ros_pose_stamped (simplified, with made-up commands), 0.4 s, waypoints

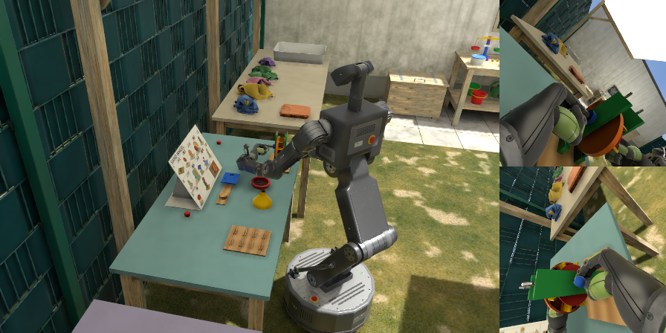R 454 6 115, 69 73 -4, 62 -61 -50, 0, tips 4 52 116, 24 48 121, 6 54 122, -10 43 56, -22 42 51. L 526 81 111, -32 -95 4, -95 32 -6, 0, tips 21 -44 80, 18 -47 124, 6 -44 75, -10 -40 67, -22 -38 60. Base. Camera -1195 1392 1282, 71 -48 -52, -55 -84 2
right_pose: {position: {x: 0.4545, y: 0.0063, z: 0.1147}, orientation: {x: -0.714, y: -0.105, z: -0.544, w: 0.428}}
right_gripper: {position: 0.0000}
right_thumb: {thumb_x: 0.0036, thumb_y: 0.0519, thumb_z: 0.1161}
right_index: {index_x: 0.0236, index_y: 0.0479, index_z: 0.1214}
right_middle: {middle_x: 0.0060, middle_y: 0.0540, middle_z: 0.1224}
right_ring: {ring_x: -0.0102, ring_y: 0.0429, ring_z: 0.0558}
right_little: {little_x: -0.0220, little_y: 0.0416, little_z: 0.0510}
left_pose: {position: {x: 0.5256, y: 0.0815, z: 0.1106}, orientation: {x: 0.386, y: -0.577, z: 0.437, w: 0.572}}
left_gripper: {position: 0.0000}
left_thumb: {thumb_x: 0.0211, thumb_y: -0.0442, thumb_z: 0.0802}
left_index: {index_x: 0.0176, index_y: -0.0469, index_z: 0.1242}
left_middle: {middle_x: 0.0064, middle_y: -0.0437, middle_z: 0.0745}
left_ring: {ring_x: -0.0102, ring_y: -0.0403, ring_z: 0.0666}
left_little: {little_x: -0.0222, little_y: -0.0384, little_z: 0.0598}
base: {forward: 0.0000, left: 0.0000, turn_left: 0.000}

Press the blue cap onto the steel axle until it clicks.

right_pose: {position: {x: 0.4543, y: 0.0065, z: 0.1148}, orientation: {x: -0.713, y: -0.104, z: -0.544, w: 0.430}}
right_gripper: {position: 0.0008}
right_thumb: {thumb_x: 0.0164, thumb_y: 0.0598, thumb_z: 0.1154}
right_index: {index_x: 0.0215, index_y: 0.0446, index_z: 0.1215}
right_middle: {middle_x: 0.0058, middle_y: 0.0453, middle_z: 0.1196}
right_ring: {ring_x: -0.0103, ring_y: 0.0431, ring_z: 0.0554}
right_little: {little_x: -0.0220, little_y: 0.0426, little_z: 0.0500}
left_pose: {position: {x: 0.5256, y: 0.0812, z: 0.1107}, orientation: {x: 0.386, y: -0.577, z: 0.437, w: 0.572}}
left_thumb: {thumb_x: 0.0212, thumb_y: -0.0441, thumb_z: 0.0805}
left_index: {index_x: 0.0174, index_y: -0.0476, index_z: 0.1241}
left_middle: {middle_x: 0.0062, middle_y: -0.0435, middle_z: 0.0752}
left_ring: {ring_x: -0.0103, ring_y: -0.0403, ring_z: 0.0667}
left_little: {little_x: -0.0225, little_y: -0.0383, little_z: 0.0605}
base: {forward: 0.0001, left: 0.0000, turn_left: 0.000}
